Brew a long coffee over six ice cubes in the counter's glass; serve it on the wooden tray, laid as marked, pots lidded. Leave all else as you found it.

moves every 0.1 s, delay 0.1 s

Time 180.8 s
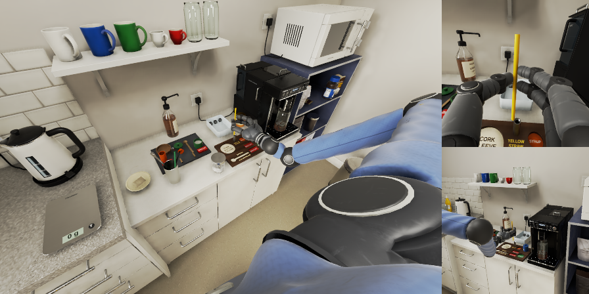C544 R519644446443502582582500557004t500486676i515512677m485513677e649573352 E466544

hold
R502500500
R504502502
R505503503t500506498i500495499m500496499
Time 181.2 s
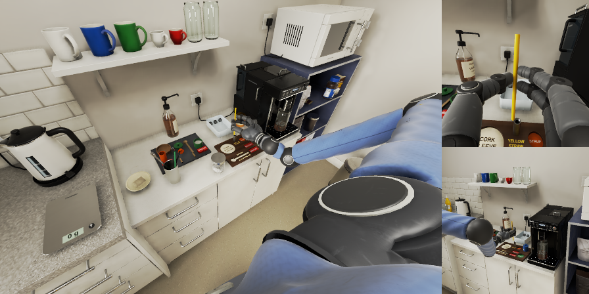C544 R519644447443502582582500557004t500486676i515512677m485513677e649573352 E466544

R505503502499500500500
R502503502
R499503502
R498504502
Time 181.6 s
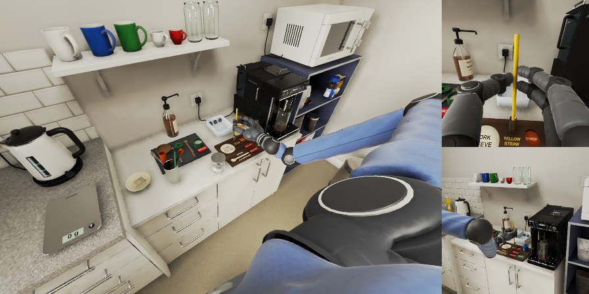C544 R521646449443502582582501557004t500486676i515512678m485513677e648574353 E466544

R498505501
R499506500t500505498i500496499m500496499
R500507498e495503505
R500509497
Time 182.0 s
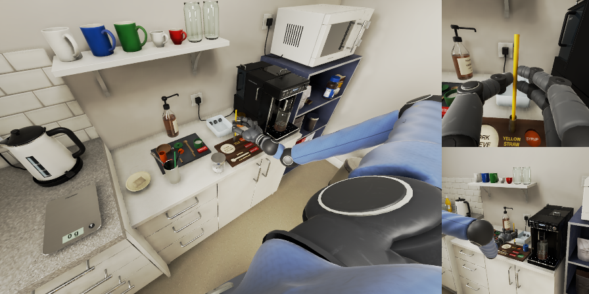C544 R520649449443503582582501557004t500486676i515512678m485513677e647575354 E466544

R499511498t500504498m500497499
R500515498i500497498
R500514499i500497499
R500511499i500498499
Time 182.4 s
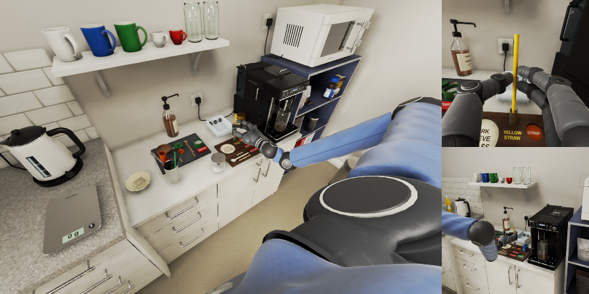C544 R520655449443503582582501557004t500486676i515512678m485513678e645579356 E466544

R500507498t500505498i500496499m500496499
Rt500506498
hold
hold
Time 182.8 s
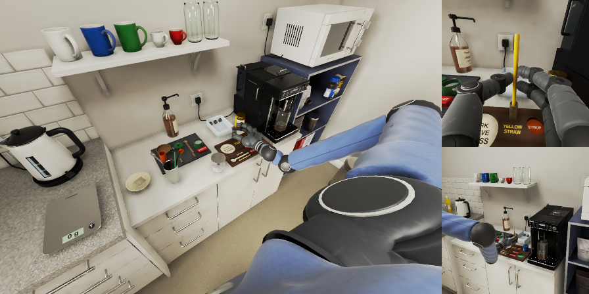C544 R520659449443503582582501557004t500486676i515512678m485513678e644580356 E466544

Rt500504499i500497499m500497499
Rt500501500i500499500m500499500
Rt500499500i500501500m500501500
Rt500498500i500502500m500502500
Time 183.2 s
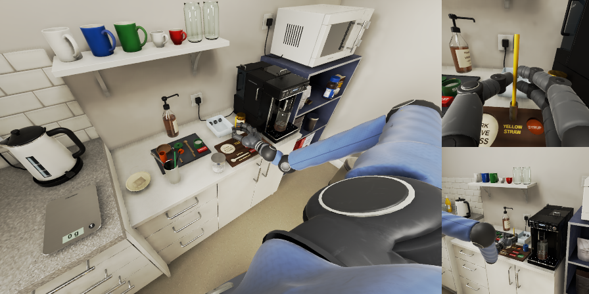C544 R520659449443503582582501557005t500485677i515512678m485513678e644580356 E466544

Rt500497500i500504500m500504500
Rt500496500i500505500m500505500
Rt500492500i500510500m500509500
Rt500493500
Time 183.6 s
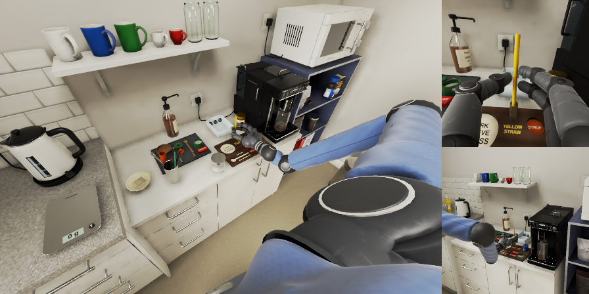C544 R520659449443503582582501557013t500481677i515517678m485517678e644580356 E466544

hold
hold
Rt500499500m500501500
hold
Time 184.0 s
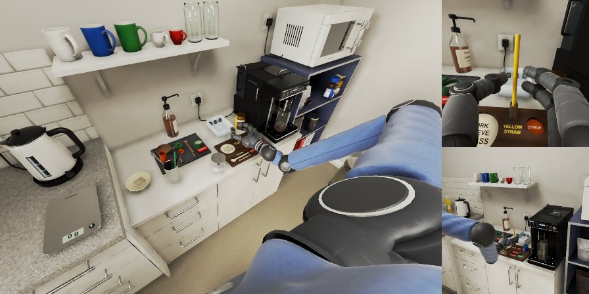C544 R520658449443503582582501557026t500475677i515524678m485523678e644580356 E466544

hold
hold
R501498497
R507498489
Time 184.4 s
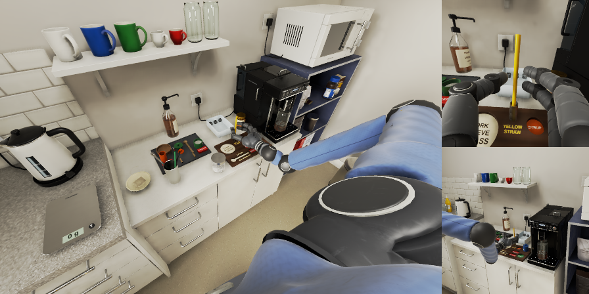C544 R520658449443503582582501557027t500475677i515524678m485524678e644580356 E466544

R512498480
R511498475500498495500
R503498474499496489500
R487497475498494481500
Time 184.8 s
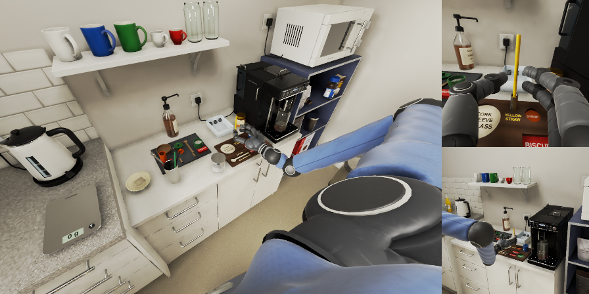C544 R524659441442506581581497558027t500475677i515524678m485524678e649575352 E466544

R472497476497492475500
R462497483497489474500
R456497490497488474500
R456497496498487475500
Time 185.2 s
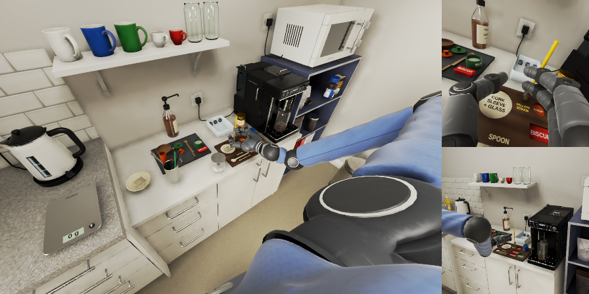C544 R512659433439529573568472568027t500475677i515524678m485524678e651569351 E466544

R457496499498487476500
R459495501497487477500
R459495503497486477500
R459495505497485477500e468507533
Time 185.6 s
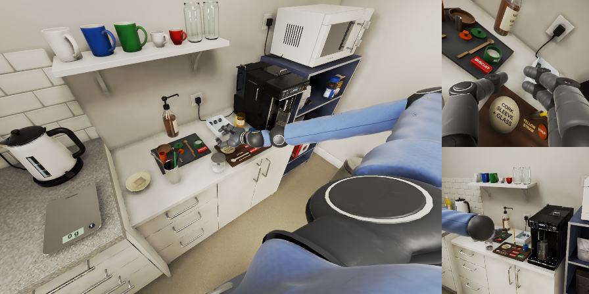C544 R493659432440552561541454579027t500475677i515524678m485524678e643572359 E466544

R457497505497484477500e457507540
R453497506497481475500
R453498507496481475500
R457499507495482477500
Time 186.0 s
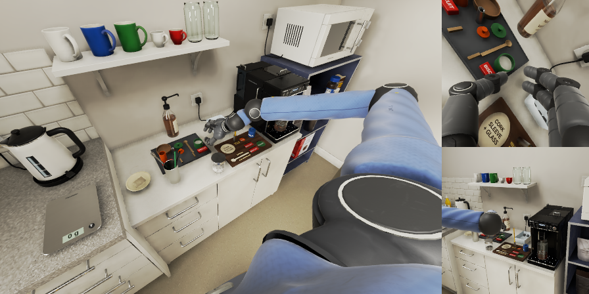C544 R475659435448572545503449586027t500475677i515524678m485524678e621575377 E466544

R457498506495482478500
R459500505495483480500e426495538
R461502505495483481500e425491533
R462504506495483481500
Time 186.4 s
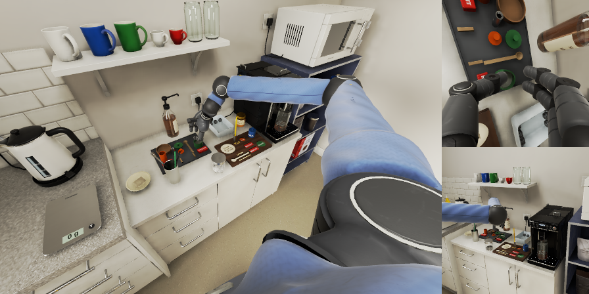C544 R458659437462589528466459585027t500475677i515524678m485524678e591572392 E466544

R463507505495483482500
R465510504494483483500e420481519
R469512504493483484500e420478514
R472513505494483484500e420488508
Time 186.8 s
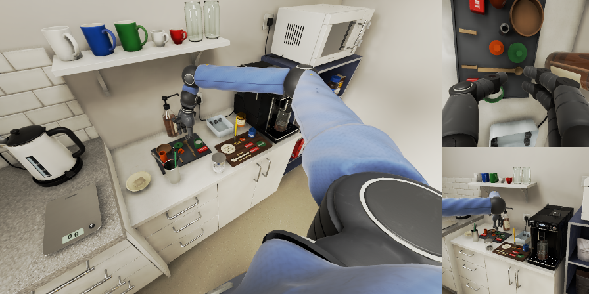C544 R443663440481597512437479574027t500475677i515524678m485524678e557565400 E466544

R476517502494484486500e426495503
R485519500495488489500e441495500
R494515500497493493500e461493499
R499507499499497497500
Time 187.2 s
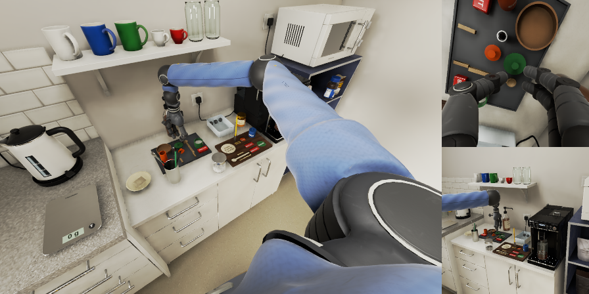C544 R436671441498600501420498560027t500475677i515524678m485524678e534561401 E466544

R500501498500499499500
R500499498
hold
hold
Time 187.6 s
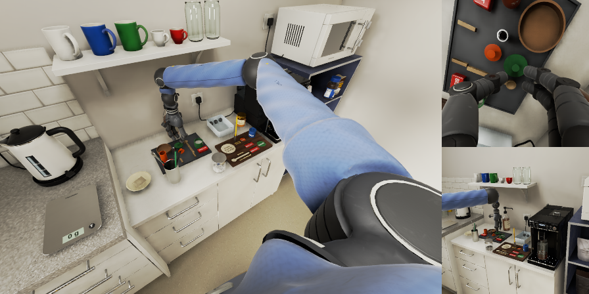C544 R435672441500600500419500559027t500475677i515524678m485524678e532561401 E466544

R499505498e494499500
R498511497e491494499
R498513497e491492498
R500512498e492496500
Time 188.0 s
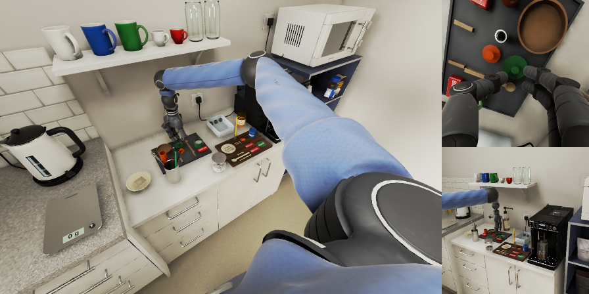C544 R435677440500600500419500559027t500475677i515524678m485524678e530559401 E466544

R501507498e495501500
R500499499e497500500
Re497503500
hold
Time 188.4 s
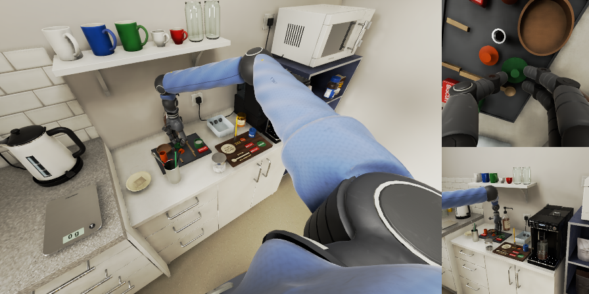C544 R435679440500600500419500559027t500475677i515524678m485524678e529557401 E466544

Rt500504500i500496500m500496500
Rt500505500i500495500m500495500
Rt500501500i500495500
Ri500495500m500501500
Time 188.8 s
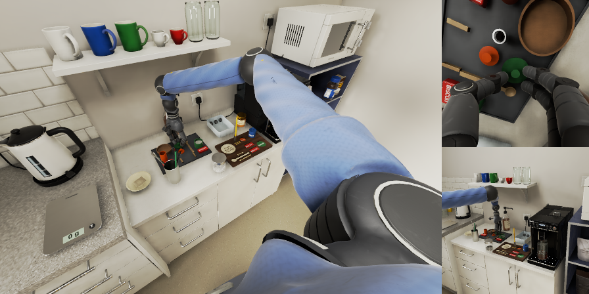C544 R435679440500600500419500559021t500477677i515520678m485520678e529557401 E466544

Ri500495500m500502500
Rt500502499i500499500m500499500
Rt500505498i500499499m500496499
Rt500508497i500497498m500494498
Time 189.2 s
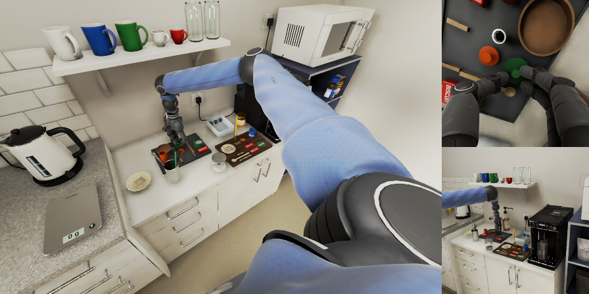C544 R435679440500600500419500559019t500477677i515517678m485520678e529557401 E466544

hold
Rt500504499m500497499
Rt500503499i500497499m500497499
Rm500498500
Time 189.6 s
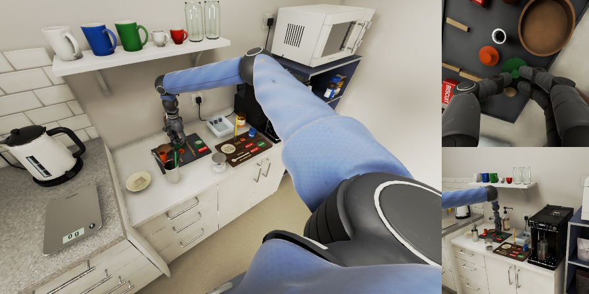C544 R435679440500600500419500559010t500483674i515515677m485515676e529557401 E466544

Rt500503500
R500496499i500496499m500499500
R500487499500499500500m500499500e497489500
R503477498500498500500t500503499i500495499m500498500e498476499
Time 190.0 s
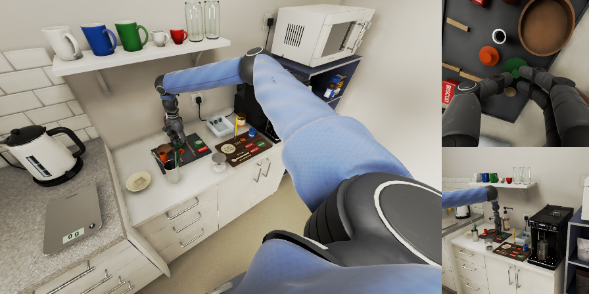C544 R435679440500600500419500559008t500484675i515515677m485513676e529555400 E466544

R514473497500494500500t500504499e511476500
R528474498500489500500e527483501
R544475501500484500500i500495499m500499500e538484501
R553477503499481500500t500504499i500494499m500499500e544484499
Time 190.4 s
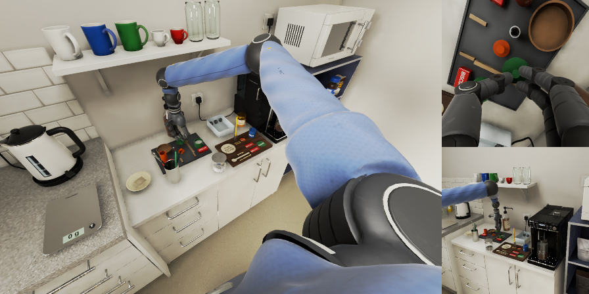C544 R444668440500600501413499548007t500484675i515515677m485512676e542545401 E466544

R551483509499481500500i500493498e541486497
R542491513500484499500t500505499m500498500
R526500512500489499500t500505498
R512509507500494499500i500493498
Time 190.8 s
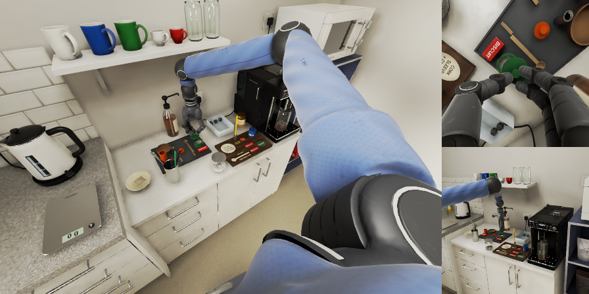C544 R463662445499600500403499524005t500485676i515515678m485510676e555540400 E466544

R504508503t500505498m500499500
hold
hold
R500498498500500500500
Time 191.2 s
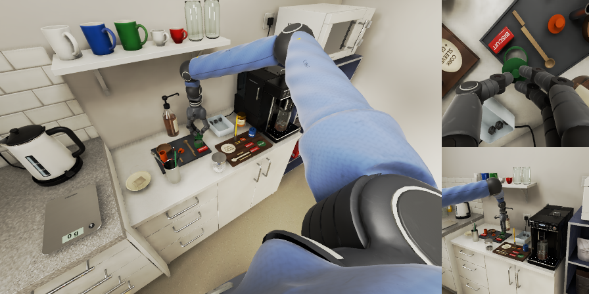C544 R465665446500600500402500521005t500485675i515515678m485509676e556541400 E466544

R500499497
R498500492
R497501488
R497506489
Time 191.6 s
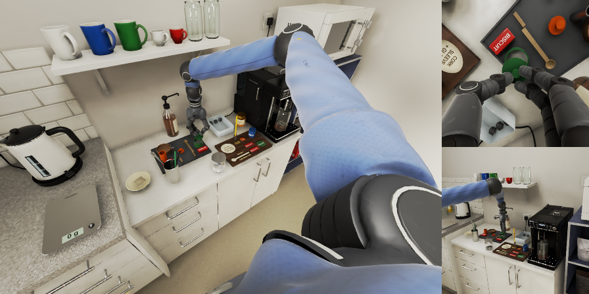C544 R465666445500600500402500521005t500485675i515515678m485509676e556541400 E466544

R498511492
R499512495
R500508498
R500503499
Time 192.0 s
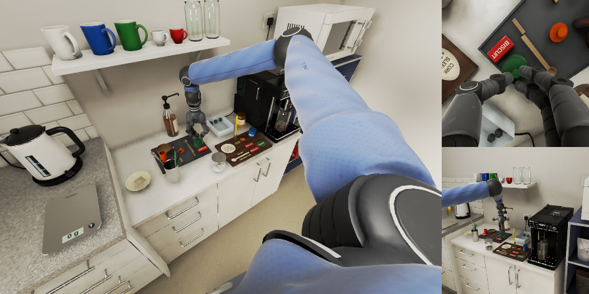C544 R464670442500600500402500521005t500485675i515515678m485509676e556544400 E466544

hold
hold
Rt500503499i500496499
Rt500499500i500499500
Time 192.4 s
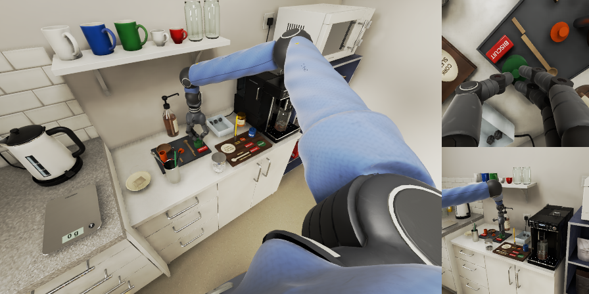C544 R464671442500600500402500521005t500485675i515515678m485509676e556544400 E466544

Rt500498500i500502500m500502500
Rt500497500i500503500m500503500
R500500498t500497500i500505500m500505500
Rt500496500
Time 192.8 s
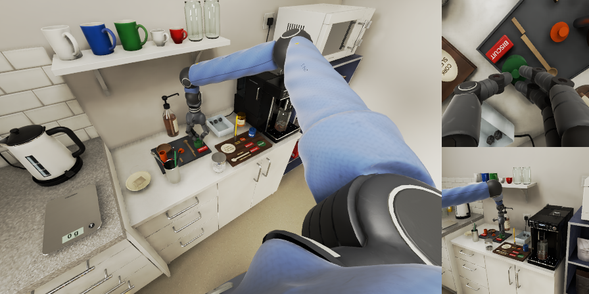C544 R464671442500600500402500521009t500482676i515516677m485511676e556544400 E466544

Ri500505501m500503500
Rt500497500i500505501
R500495499t500498500i500505501
R500488499i500505501
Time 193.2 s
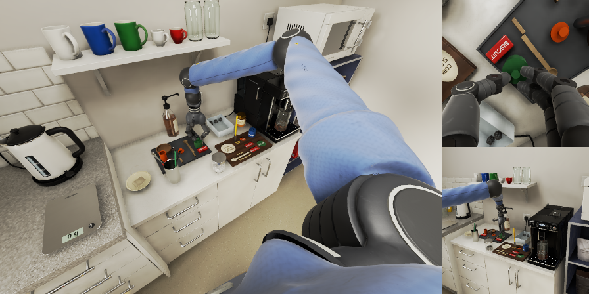C544 R464671442500600500402500521016t500479675i515519677m485515676e556544400 E466544

R500486499t500501501i500502501m500503501e498495500
R500491498t500500501i500499500m500505501e498496500
Rm500505502
Rm500504501
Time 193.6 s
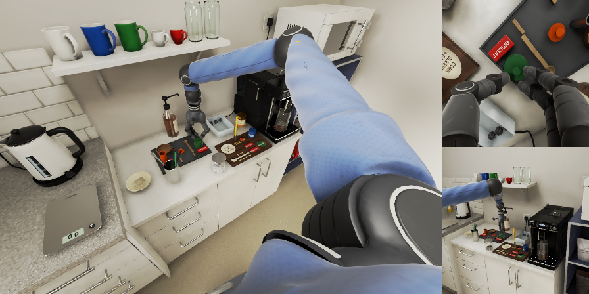C544 R464668442500600500402500521019t500479676i515522678m485518677e556542400 E466544

Rt500499500
R500495499500497500500t500491500i500508500m500510500
R499490499500492500500t500483500i500516500m500517500
R499487498500485500500t500478500i500521500m500522500
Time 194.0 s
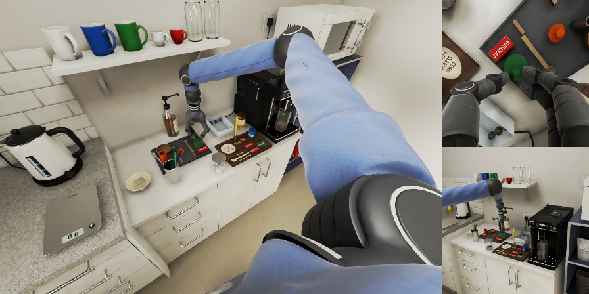C544 R464667442500600500402500518029t500474676i515525678m485525678e556541400 E466544

R499488498500478500500i500516500
R498489499500472500500m500509500e494489499
R497491499500469500500
R497494498500470500500
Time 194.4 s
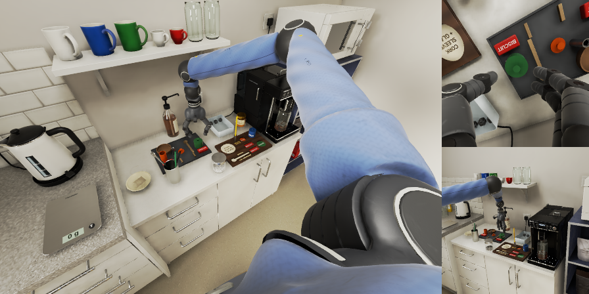C544 R463662442500600500402500482066t500455676i515543678m485543678e555536399 E466544

R498498499500471500500
R499502499500476500500
R500507498500484500500e493502501
R500507498500491500500e494503501
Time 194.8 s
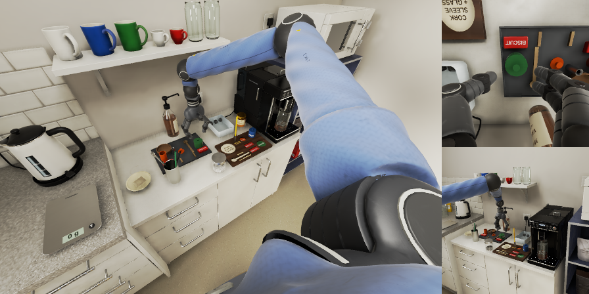C544 R463663442500600500416500446067t500454676i515544678m485544678e553535399 E466544

Re495503501
hold
hold
hold
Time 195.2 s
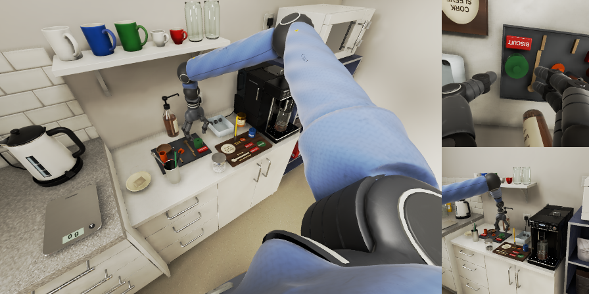C544 R463665442500600500419500442067t500454676i515544678m485544678e553535399 E466544

R501504495
R502511492
R502520494
R500524498
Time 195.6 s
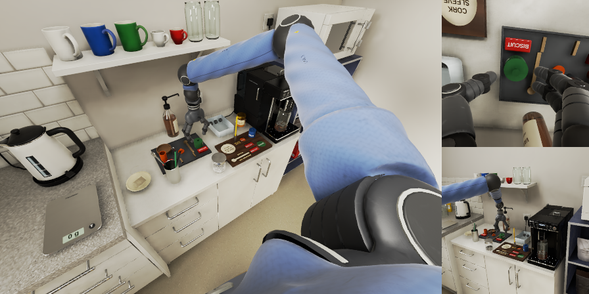C544 R464669440500600500419500442067t500454676i515544678m485544678e553538400 E466544

R499522499
R499517498
R500508498
hold
